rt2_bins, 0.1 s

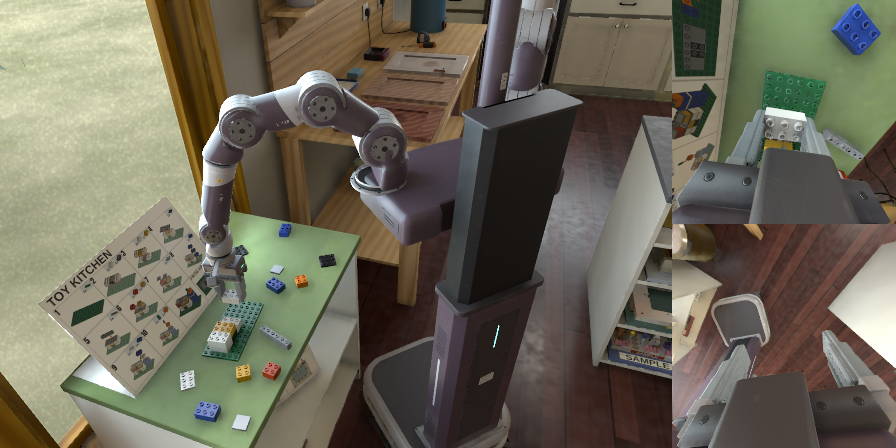R 262 -397 305, 0 0 -100, 0 -100 0, 94. L 166 565 80, 1 -1 -100, -60 -80 0, 46. Base. Camera -754 634 945, 74 -30 -60, -41 -91 -5

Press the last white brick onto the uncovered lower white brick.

0 128 128 128 128 128 128 0 119 133 126 128 128 128 157 128 128 128
